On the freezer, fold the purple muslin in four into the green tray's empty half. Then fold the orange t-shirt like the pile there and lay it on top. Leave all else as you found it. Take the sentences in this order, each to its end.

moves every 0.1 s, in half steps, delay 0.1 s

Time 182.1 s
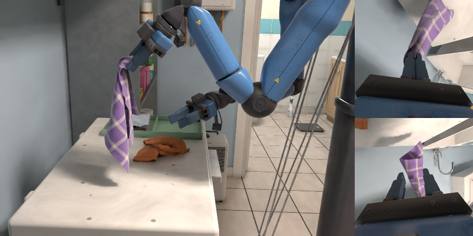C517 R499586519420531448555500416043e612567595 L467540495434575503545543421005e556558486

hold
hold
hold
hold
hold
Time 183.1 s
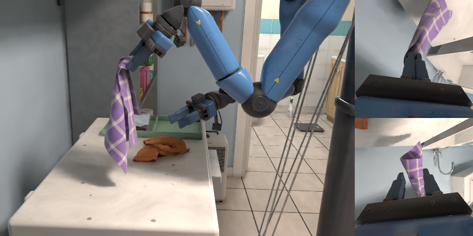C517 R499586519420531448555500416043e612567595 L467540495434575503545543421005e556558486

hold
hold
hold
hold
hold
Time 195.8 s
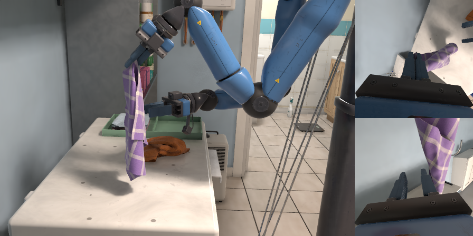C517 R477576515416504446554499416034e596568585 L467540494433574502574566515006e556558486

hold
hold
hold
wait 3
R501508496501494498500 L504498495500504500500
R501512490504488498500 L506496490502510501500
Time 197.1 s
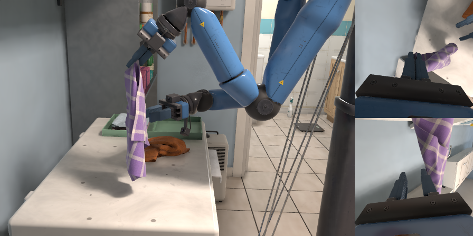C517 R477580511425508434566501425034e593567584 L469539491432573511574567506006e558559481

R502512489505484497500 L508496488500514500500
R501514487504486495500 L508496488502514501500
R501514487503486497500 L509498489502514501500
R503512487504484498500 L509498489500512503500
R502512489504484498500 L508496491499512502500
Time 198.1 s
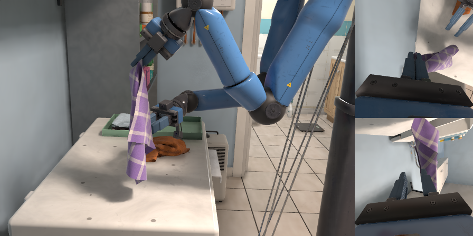C517 R478587505448516416585502447034e582566581 L473538485436571529572569488006e559559474

R502514489504486498500 L509496489500512503500
R502514489504486495500 L509496489502512501500
R502512489504484495500 L509496489502514501500
R502512489504484498500 L509496489500514500500
R502512489504486498500 L509498489499514502500
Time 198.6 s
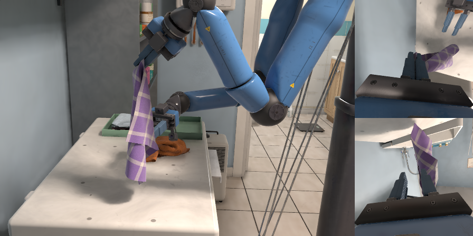C517 R478591502461521410592501460034e575564579 L476537482439570537568570479006e559559471

R502514491504486495500 L509498489500514503500
R502512491503486497500 L509498489502512501500
R502506494503490500500 L505496494
L501498498500502500500
hold
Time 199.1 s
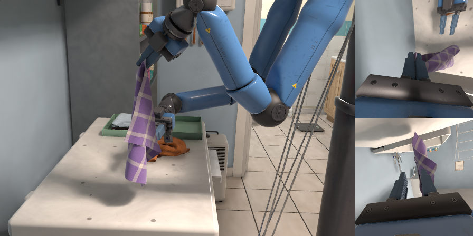C517 R479594499471524407596501470034e570562578 L477536480442569543565571473006e558559468

hold
hold
hold
hold
hold
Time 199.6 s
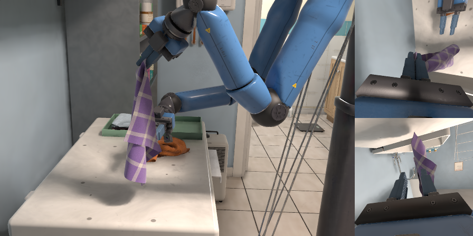C517 R479594500471524407596501470034e570562578 L477536480442569543565571473006e558559468

hold
hold
hold
hold
hold
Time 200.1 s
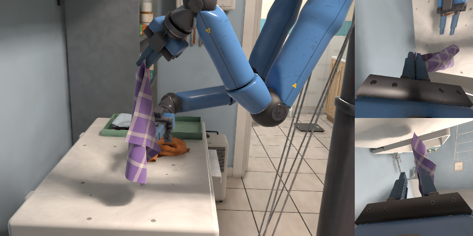C517 R479594500471524407596501470034e570562578 L477536480442569543565571473006e558559468

hold
hold
hold
hold
hold
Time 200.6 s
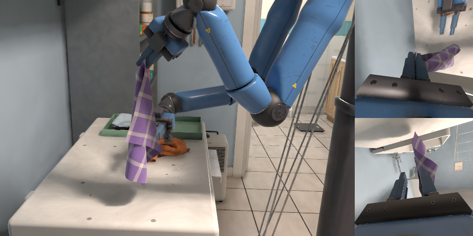C517 R479594499471524407596501470034e570562578 L477536480442569543565571473006e558559468

hold
hold
hold
hold
hold
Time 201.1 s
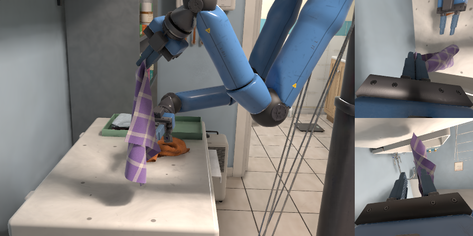C517 R479594499471524407596501470034e570562578 L477536480442569543565571473006e558559468

hold
hold
hold
hold
hold
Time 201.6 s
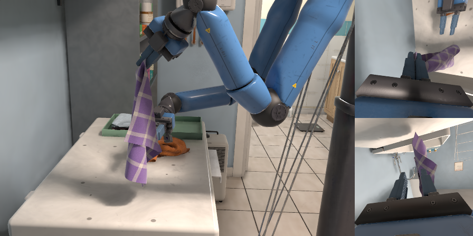C517 R479594499471524407596501470034e570562578 L477536480442569543565571473006e558559468

hold
hold
hold
hold
hold
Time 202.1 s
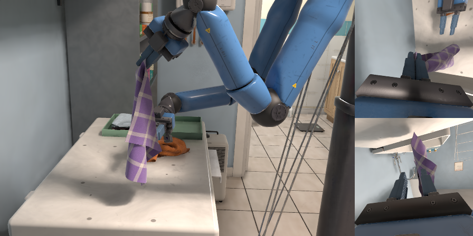C517 R479594499471524407596501470034e570562578 L477536480442569543565571473006e558559468

hold
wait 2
R497496503498498499500 L505500504496508505500
R496494507497496500500 L508502507492516509500
R495492509497496500500 L509502508491518511500
R495492509498496499500 L509502508490518512500
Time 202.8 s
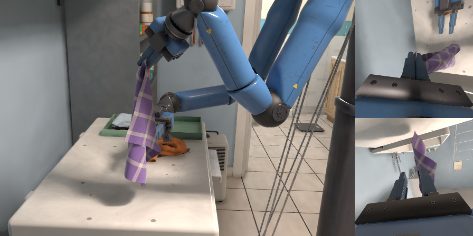C517 R478593500473523406596500472034e568561578 L478537481443568545560573466006e560559469

R496494510500496500500 L510502506490518512500
R496494510499496502500 L510502506491518511500
R496492507497496500500 L509500508491518511500
R496492507497496500500 L509500508491518511500
R495492509497496500500 L510502506491518511500
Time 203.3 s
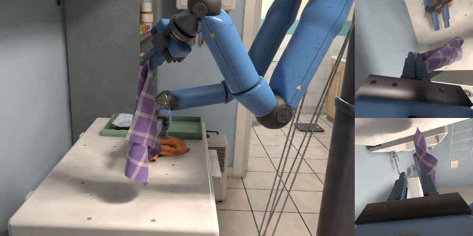C517 R477591503476521405597500476034e566560578 L481537483443567549544574450006e562560469

R495494509499496502500 L509502505491518511500
R498494509499496502500 L509502508491518511500
R498492509498494499500 L509502508491518511500
R495492509498496499500 L509502508491518511500
R495492509499496502500 L510502506491518511500
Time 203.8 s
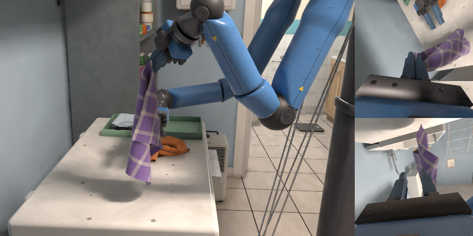C517 R476589505481520404598499480034e563559579 L483538485445565552527573437006e564561469

R495494509499496502500 L510502506491518511500
R495492509497496500500 L509502508491518511500
R496492507497496500500 L509502508491518511500
R498492509497494500500 L509502508490518512500
R496494510 L510502506490518512500
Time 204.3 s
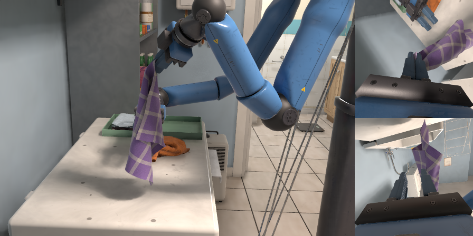C517 R474588507484518403599500483034e560558579 L486539487448564556510570429006e566562470

R495494509500496500500 L512502508491518511500
R496494507498496499500 L510502506491518511500
R496492507497496500500 L509502508491518511500
R495492509499496502500 L509502508491518511500
R495492509499496502500 L510502506491518511500
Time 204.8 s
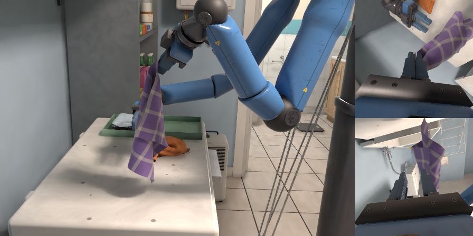C517 R473586510488516402599500488034e556556580 L489539489451564559488562422005e567562470

R496492510497494500500 L510502506491518511500
R496492510 L510502506492518512500
R496494507498496499500 L509502508491518511500
R496494507497496500500 L509502508491516511500
L506502505495510506500
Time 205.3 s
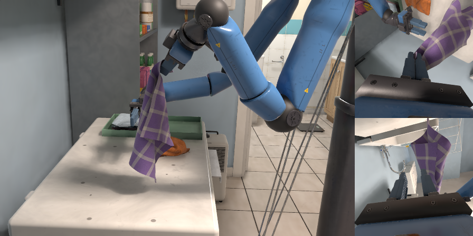C517 R472584512492514401600499492034e552554581 L491540491454564561468553421005e568563471

L503500500499504502500
hold
hold
L500500500
hold
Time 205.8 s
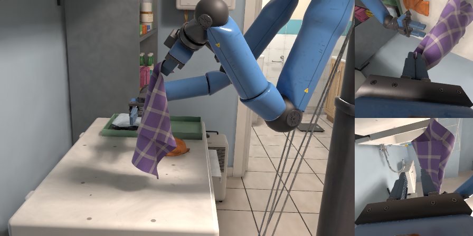C517 R472584513493513401600500493034e552553581 L492540491455564562465551422005e568563470

hold
hold
hold
hold
hold
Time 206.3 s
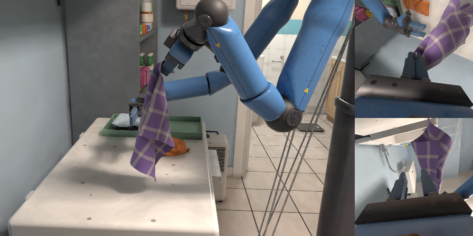C517 R472584513493513401600500492034e552553581 L492540491455564562465551422005e568563471

hold
hold
hold
hold
hold
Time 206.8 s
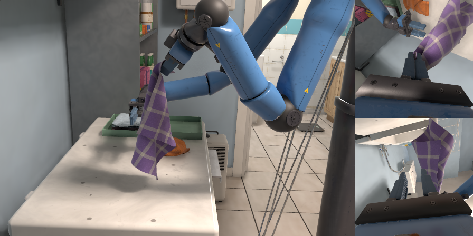C517 R472584513493513401600500492034e552553581 L492540491455564562465551422005e568563471

hold
hold
hold
hold
hold
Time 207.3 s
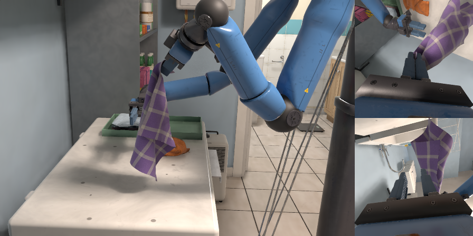C517 R472584513493513401600500492034e552553581 L492540491455564562465551422005e568563471

hold
hold
hold
hold
hold
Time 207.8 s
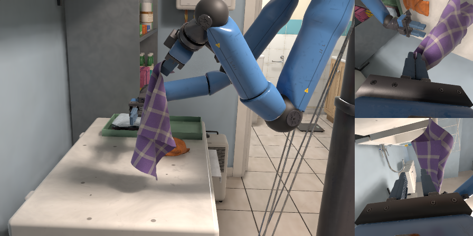C517 R472584513493513401600500492034e552553581 L492540491455564562465551422005e568563471

hold
hold
hold
hold
hold
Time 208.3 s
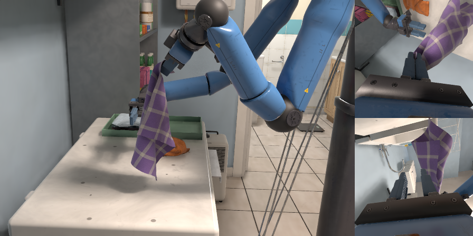C517 R472584513493513401600500492034e552553581 L492540491455564562465551422005e568563471

hold
hold
hold
hold
hold
hold
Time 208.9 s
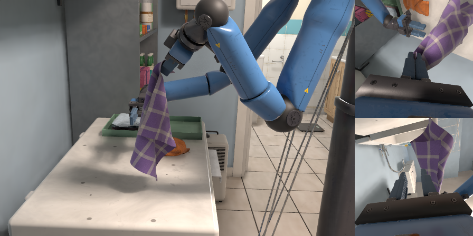C517 R472584513493513401600500492034e552553581 L492540491455564562465551422005e568563471

hold
hold
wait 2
R513506498503510500495
R527514494504520498500
R534516495504524498500
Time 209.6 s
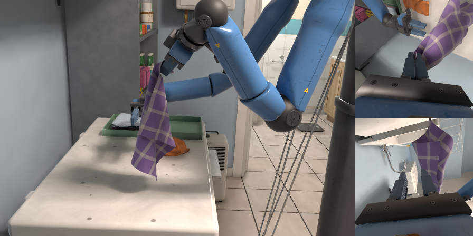C517 R474585512485515402599499485029e560558581 L491541491455564562465551422005e568563471

R534512495504524498500
R534514495504524498500
R531514495504524498500
R530516497504524498500
R531516495504524498500
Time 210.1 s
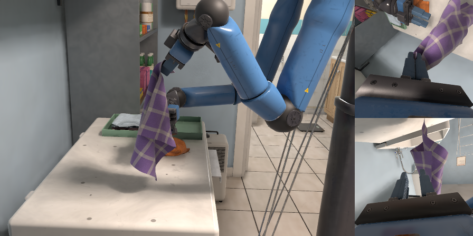C517 R482589511466520408594499465029e577564582 L492540491455564562465551422005e568563471

R532514496504526498500
R532514496504526498500
R532516496504524498500
R531516498504524498500
R531516498504524498500
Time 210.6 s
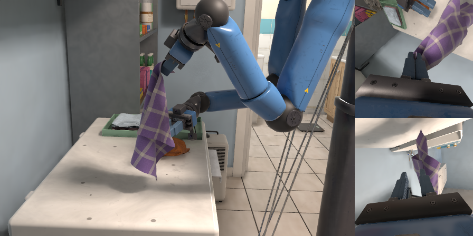C517 R491593510446524420583499444029e595567585 L492540491455564562465551422005e568563471

R531516498504524498500
R531514498504522498500
R531512498504522498500
R520506499501514498500
hold
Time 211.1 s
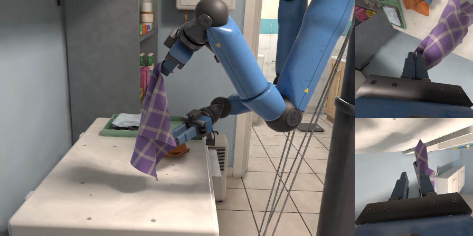C517 R499597509430528434569500427029e606567591 L492540491455564562465551422005e568563471

R500500500
hold
hold
hold
hold
hold
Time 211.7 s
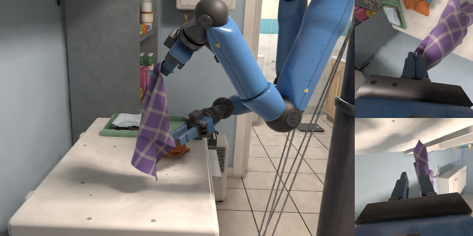C517 R499597509430528434569500427029e606567591 L492540491455564562465551422005e568563471

hold
hold
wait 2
R497502500500502500512
R486512498504502495500
R473522495509500492500
